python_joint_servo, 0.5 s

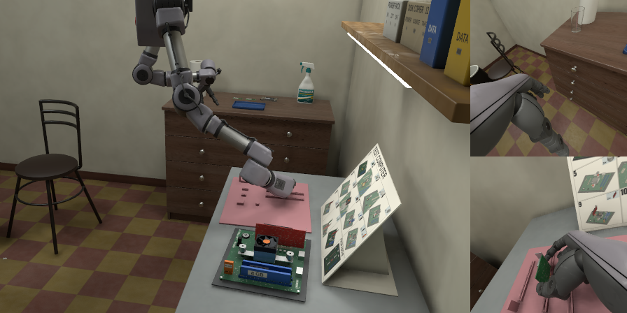R joints 6 34 53 106 -48 -21, 451 -416 45, 18 81 -56, 94 -31 -14, 28, tips 14 15 124, 23 71 126, 5 45 63, -12 43 56, -28 40 51. L joints -29 -2 123 -27 -99 139, 219 359 139, 39 3 -92, 69 -67 27, 96, tips 15 12 123, 26 -105 124, 5 -106 125, -16 -106 122, -40 -102 103. Torso joints 618. Base. Camera 89 -1758 713, 12 92 -38, 99 -12 4
right.servo_j([0.105, 0.597, 0.917, 1.846, -0.845, -0.366])
right.gripper.move(0.028)
right.move_thumb(0.014, 0.015, 0.124)
right.move_index(0.023, 0.071, 0.126)
right.move_middle(0.005, 0.045, 0.063)
right.move_ring(-0.012, 0.043, 0.056)
right.move_little(-0.028, 0.040, 0.051)
left.servo_j([-0.507, -0.032, 2.148, -0.473, -1.737, 2.434])
left.gripper.move(0.096)
left.move_thumb(0.015, 0.012, 0.123)
left.move_index(0.026, -0.105, 0.124)
left.move_middle(0.005, -0.106, 0.125)
left.move_ring(-0.016, -0.106, 0.122)
left.move_little(-0.040, -0.102, 0.103)
torso.move(0.618)
base.move(0.000, 0.000, 0.000)

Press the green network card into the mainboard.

right.servo_j([0.109, 0.592, 0.910, 1.842, -0.846, -0.370])
right.gripper.move(0.013)
right.move_thumb(0.015, 0.026, 0.123)
right.move_index(0.022, 0.061, 0.124)
right.move_little(-0.028, 0.041, 0.051)
left.servo_j([-0.507, -0.031, 2.149, -0.472, -1.737, 2.435])
